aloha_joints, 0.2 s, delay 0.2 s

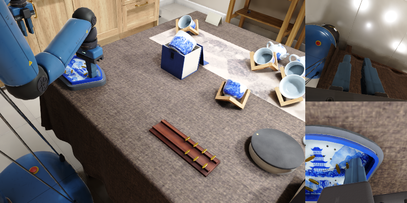R joints -32 5 98 0 -103 18, 405 -16 814, -1 -1 -100, 24 -97 1, 0. L joints 36 -6 117 0 -111 -114, 330 399 857, 0 0 -100, 98 21 0, 22. Torso joints 699. Base. Camera 22 -744 1383, 53 53 -66, 73 -68 4
[0.633, -0.097, 2.042, 0.002, -1.945, -1.989, 0.24, -0.554, 0.082, 1.707, -0.007, -1.801, 0.314, 0.00, 0.699, 0.000, 0.000, 0.000]

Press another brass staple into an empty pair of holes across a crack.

[0.632, -0.096, 2.042, 0.002, -1.946, -1.988, 0.24, -0.577, 0.115, 1.761, -0.003, -1.881, 0.337, 0.00, 0.699, 0.000, 0.000, 0.000]
